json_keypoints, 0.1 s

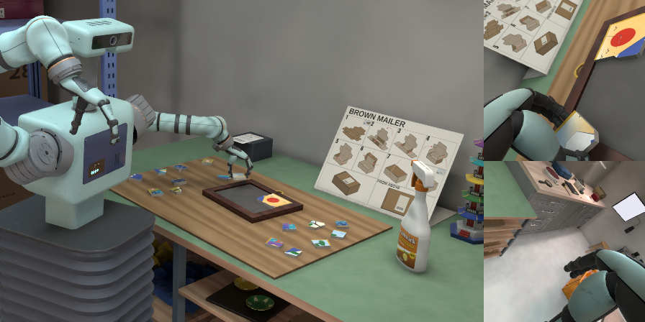R 362 -392 506, 0 0 -100, 100 0 0, 81, tips 13 -10 103, 18 89 104, 3 90 105. L 180 657 66, 0 0 -100, -81 -59 0, 42, tips 13 -12 105, 18 -67 105, 4 -67 105. Base. Camera 1137 -1366 874, -40 86 -32, 90 44 5
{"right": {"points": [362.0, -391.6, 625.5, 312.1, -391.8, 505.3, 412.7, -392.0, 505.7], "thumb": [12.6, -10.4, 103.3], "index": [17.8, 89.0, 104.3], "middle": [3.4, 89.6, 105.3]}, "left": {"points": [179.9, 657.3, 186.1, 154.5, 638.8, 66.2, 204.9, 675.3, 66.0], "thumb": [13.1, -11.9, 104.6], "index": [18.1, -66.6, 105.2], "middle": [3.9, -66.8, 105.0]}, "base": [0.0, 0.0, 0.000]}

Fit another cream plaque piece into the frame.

{"right": {"points": [362.4, -391.6, 625.4, 312.3, -391.7, 505.3, 412.9, -391.9, 505.5]}, "left": {"points": [214.2, 642.9, 186.0, 200.5, 629.1, 65.3, 234.3, 662.7, 67.0], "thumb": [13.0, -22.6, 103.4], "index": [17.9, -59.9, 104.5], "middle": [3.9, -62.3, 104.2]}, "base": [-0.2, -0.1, 0.000]}
